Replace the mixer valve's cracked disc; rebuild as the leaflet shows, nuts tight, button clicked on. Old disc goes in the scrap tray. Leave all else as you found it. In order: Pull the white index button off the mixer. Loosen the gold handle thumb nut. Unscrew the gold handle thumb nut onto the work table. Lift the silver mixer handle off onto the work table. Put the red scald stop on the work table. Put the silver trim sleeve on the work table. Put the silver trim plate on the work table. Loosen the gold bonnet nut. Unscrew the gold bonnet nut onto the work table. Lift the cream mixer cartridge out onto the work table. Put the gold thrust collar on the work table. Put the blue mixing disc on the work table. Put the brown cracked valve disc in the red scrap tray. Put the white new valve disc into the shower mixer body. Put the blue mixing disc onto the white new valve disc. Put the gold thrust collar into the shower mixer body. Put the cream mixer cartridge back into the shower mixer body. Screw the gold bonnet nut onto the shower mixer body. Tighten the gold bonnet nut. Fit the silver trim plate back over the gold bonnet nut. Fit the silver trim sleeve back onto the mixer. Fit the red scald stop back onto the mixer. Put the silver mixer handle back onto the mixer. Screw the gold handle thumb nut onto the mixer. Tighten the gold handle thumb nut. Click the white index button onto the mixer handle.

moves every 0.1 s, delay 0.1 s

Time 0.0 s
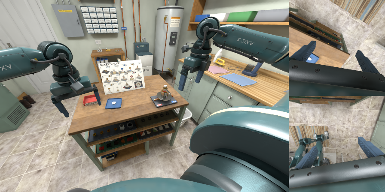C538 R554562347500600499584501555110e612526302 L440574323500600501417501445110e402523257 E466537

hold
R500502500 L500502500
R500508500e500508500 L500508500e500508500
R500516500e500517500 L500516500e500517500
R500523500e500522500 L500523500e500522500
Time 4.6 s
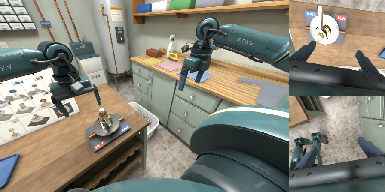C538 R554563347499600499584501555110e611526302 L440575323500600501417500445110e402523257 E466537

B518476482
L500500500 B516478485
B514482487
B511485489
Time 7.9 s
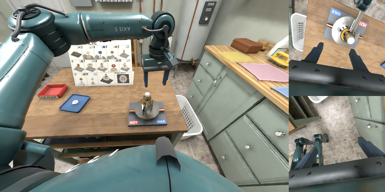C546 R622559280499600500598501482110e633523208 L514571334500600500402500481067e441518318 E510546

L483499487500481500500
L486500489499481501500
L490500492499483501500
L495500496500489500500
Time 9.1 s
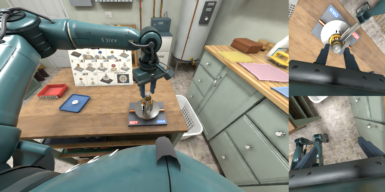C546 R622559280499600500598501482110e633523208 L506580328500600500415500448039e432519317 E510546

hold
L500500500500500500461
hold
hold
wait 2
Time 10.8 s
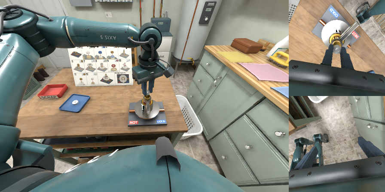C546 R622559280499600500598501482110e633523208 L506577328500600500414500448020e431518317 E510546

L477512526
L476526528
L477534528
L478536526
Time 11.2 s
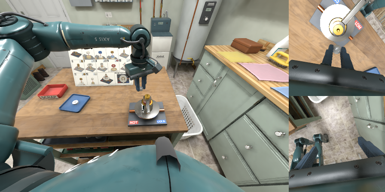C546 R622559280499600500598501482110e633523208 L497581339500600500415500448020e425522317 E510546

L478538525e490517500
L479539524e492517500
L480540523e495520501
L482540522e497521501
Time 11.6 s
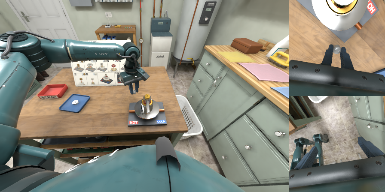C546 R622559280499600500598501482110e633523208 L487598350500600500415500448020e421531317 E510546

L486536517e500517501
L490531511
L496521505
L499512501
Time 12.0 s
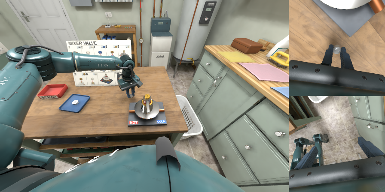C546 R622559280499600500598501482110e633523208 L481613357500600500415500448020e421539317 E510546

L500508500
L500507500
L500504500
hold
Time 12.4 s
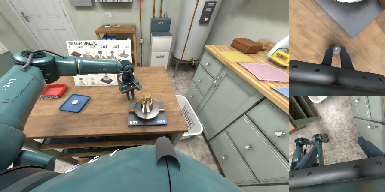C546 R622559280499600500598501482110e633523208 L481618358500600500414500448020e421541318 E510546

hold
L500501500
L500500500499500500519
hold
hold
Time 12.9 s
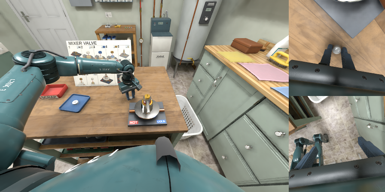C546 R622559280499600500598501482110e633523208 L481618358500600500414500448030e421541318 E510546

hold
hold
hold
L500491500
L501481499501500500504
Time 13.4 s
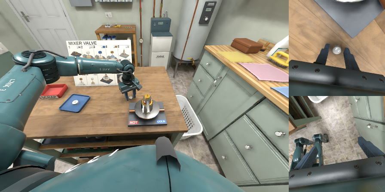C546 R622559280499600500598501482110e633523208 L481618358500600499414499448039e421541318 E510546

L504467496
L508457490
L515453483
L521456476499500500500
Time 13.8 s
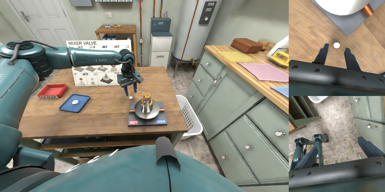C546 R622559280499600500598501482110e633523208 L483602355500600501415500448043e420535317 E510546

L525460471
L528464467e512477500
L530468465
L530471464
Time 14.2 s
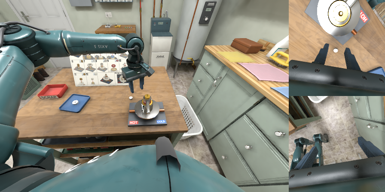C546 R622559280499600500598501482110e633523208 L495585341500600500414500448043e423525316 E510546

L528477467
L523483473
L513491484
hold
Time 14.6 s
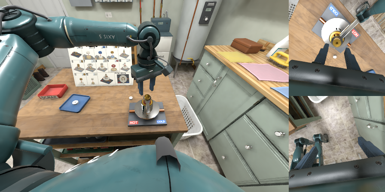C546 R622559280499600500598501482110e633523208 L505576328500600500414500448043e431519317 E510546

L500500500
hold
L501502500
L500513500
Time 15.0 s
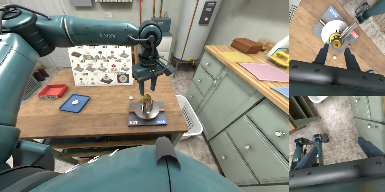C546 R622559280499600500598501482110e633523208 L506576328500600500414500448043e431518317 E510546

L500524501
L500520501
L500510500
hold
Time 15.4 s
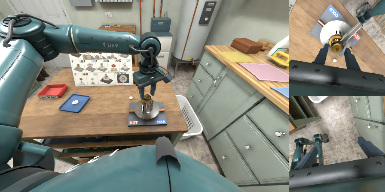C546 R622559280499600500598501482110e633523208 L506583328500600499414500448043e432522318 E510546

hold
L500500500501500500460
L500500500501500500460
L500500500500500500460
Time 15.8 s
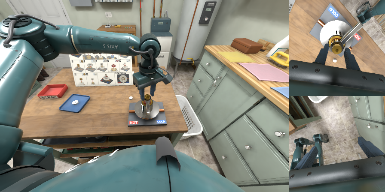C546 R622559280499600500598501482110e633523208 L506584328500600500414500448037e432522318 E510546

L500500500500500500467
hold
hold
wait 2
L497503497
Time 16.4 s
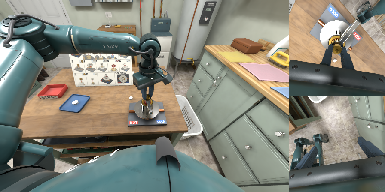C546 R622559280499600500598501482110e633523208 L506584328500600500414500448022e432522318 E510546

L495506494500496500500
L496507494499477501500e498498499
L496507494498456502500e500493498
L496507494498446502500
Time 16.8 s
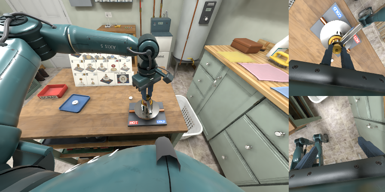C546 R622559280499600500598501482110e633523208 L505584327501600502429502430022e430521317 E510546

L496507495498447502500
L498507498498459502500
L500507501498474502500
L500507501498487501500
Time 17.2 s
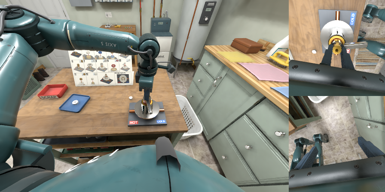C546 R622559280499600500598501482110e633523208 L506583328501600501488502401022e431518317 E510546

hold
L500507500
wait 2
L500505500
L500504500499496500500
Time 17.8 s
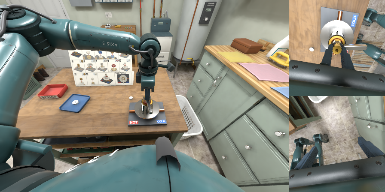C546 R622559280499600500598501482110e633523208 L506583328500600501495501400022e432518317 E510546

L500504500499479501500
L500504500500460501500e503494499
L500504500500450501500e504491498
L500504500500449500500e503490497
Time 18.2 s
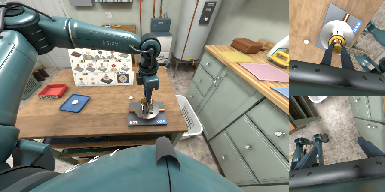C546 R622559280499600500598501482110e633523208 L506584328500600500534500406022e433517317 E510546

L500504500500449500500
L500504500500448501500
L500504500500448501500
L499504500500449501500
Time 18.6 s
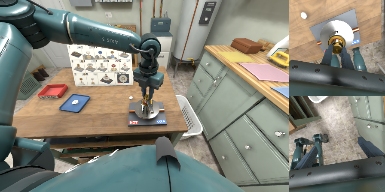C546 R622559280499600500598501482110e633523208 L506583328500600500590500456022e434512315 E510546

L499504500500449501500
L500504500500448501500e505489496
L500504500500448501500e506487495
L500504500500449501500
